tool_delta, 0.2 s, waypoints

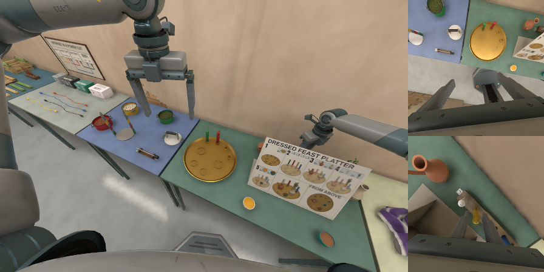R 547 640 441, 0 100 0, 98 0 21, 39. L -107 268 333, 0 100 0, 99 0 -10, 128. Base. Camera 740, 0 75 66, 100 0 0

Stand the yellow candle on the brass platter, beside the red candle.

R500500500500500501461 L500500500500500500500 B500500500
